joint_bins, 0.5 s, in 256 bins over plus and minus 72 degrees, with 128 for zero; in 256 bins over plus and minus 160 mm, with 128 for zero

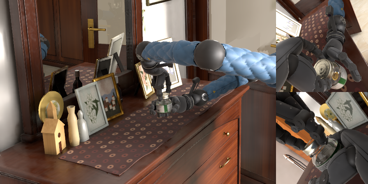R joints 73 -9 -90 61 -94 -7 -109, 518 313 106, -28 96 -3, 96 28 0, 59, tips 17 9 124, 27 87 125, 6 83 125, -13 40 67. L joints -50 127 52 85 144 -63 -65, 533 292 154, 0 0 -100, -19 98 0, 22, tips 17 -24 123, 27 -82 123, 6 -45 63, -14 -43 57. Torso joints 345. Camera -296 1724 688, 52 -80 -30, -84 -53 -5

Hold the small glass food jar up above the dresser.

128 128 128 128 128 128 128 128 128 132 128 128 128 128 128 122 128 128 128 128 128 128 128 128 128 128 128 20 128 128 128 128 128 128 128 128 128 128 128 128 128
